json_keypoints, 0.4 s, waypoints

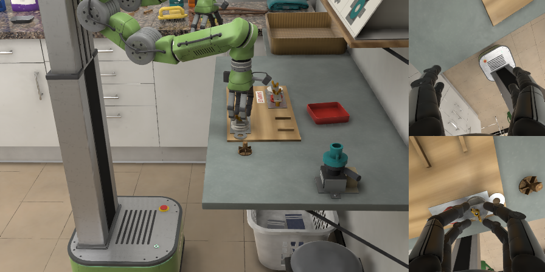R 481 -305 58, 0 0 -100, -28 -96 0, 23, tips 19 -20 147, 18 19 147, -18 19 147, -18 -19 147. L 362 145 167, 0 -2 -100, -52 -85 2, 126, tips 18 74 147, 18 -74 147, -18 -74 147, -18 74 147. Base. Camera 458 -1664 726, -6 88 -48, 100 5 -3
{"right": {"points": [481.2, -304.8, 178.3, 486.9, -283.9, 58.3, 475.0, -325.2, 58.3], "thumb": [18.6, -19.5, 147.1], "index": [18.4, 19.5, 146.7], "middle": [-18.4, 18.6, 147.1], "ring": [-18.4, -19.1, 146.6]}, "left": {"points": [361.4, 147.2, 286.8, 323.6, 82.5, 168.0, 400.1, 207.0, 165.7], "thumb": [18.4, 74.0, 146.6], "index": [18.4, -74.1, 146.5], "middle": [-18.4, -74.1, 146.5], "ring": [-18.4, 74.1, 146.5]}, "base": [0.0, 0.0, 0.000]}

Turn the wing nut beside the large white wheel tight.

{"right": {"points": [481.1, -304.4, 178.8, 476.0, -283.0, 58.8, 486.4, -325.1, 58.7], "thumb": [18.6, -19.6, 147.1], "index": [18.4, 19.4, 146.8], "middle": [-18.4, 18.7, 147.1], "ring": [-18.4, -19.8, 146.4]}, "left": {"points": [361.4, 147.2, 286.8, 323.8, 82.5, 167.9, 400.2, 207.0, 165.7]}}
